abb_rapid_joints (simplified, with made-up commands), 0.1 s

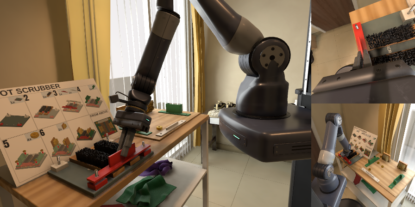R joints 8 50 106 -101 -30 -134, 502 49 64, 33 44 -83, 80 -59 1, 6. Torso joints 536. Base. Camera 417 587 314, -4 -98 -20, -100 5 -6
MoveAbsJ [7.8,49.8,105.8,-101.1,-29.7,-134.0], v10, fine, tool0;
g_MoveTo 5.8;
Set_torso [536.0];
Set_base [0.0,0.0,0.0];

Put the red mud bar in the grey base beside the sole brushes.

MoveAbsJ [7.9,50.9,105.6,-99.5,-29.6,-135.9], v80, fine, tool0;
g_MoveTo 0.0;
Set_base [0.0,0.1,0.0];
